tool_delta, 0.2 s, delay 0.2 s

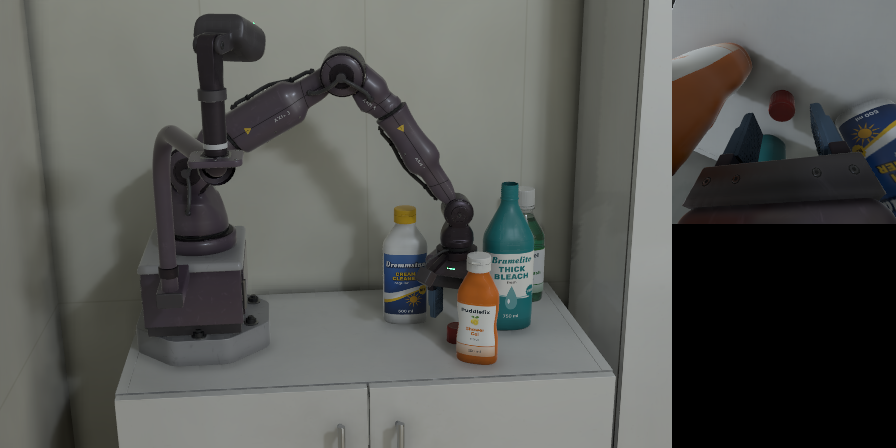R 193 662 1586, 0 100 0, -90 0 45, 60. Camera 716, -1 30 95, 100 2 0

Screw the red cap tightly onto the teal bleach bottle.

R501497523500500500498
